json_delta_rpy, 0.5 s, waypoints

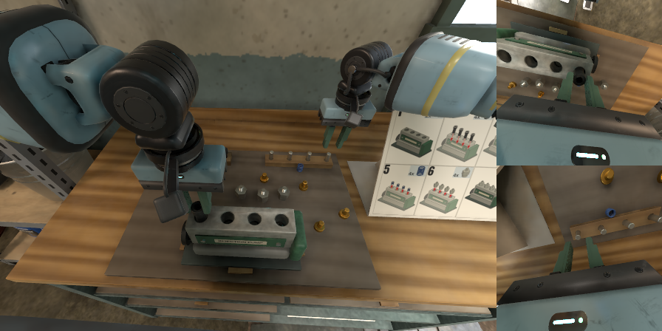R 625 -203 99, 0 0 -100, -1 100 0, 26. L 373 102 168, -1 -1 -100, 0 100 -1, 23. Base. Head 3 48. Camera 195 4 473, 67 4 -74, 6 -100 0

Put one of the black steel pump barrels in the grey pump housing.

{"right": {"position": {"x": -0.2, "y": -0.1, "z": 0.1}}, "left": {"position": {"x": 0.1, "y": 0.1, "z": -26.9}, "rotation": {"roll": -0.1, "pitch": 0.0, "yaw": 0.0}, "grip": 0.00}}
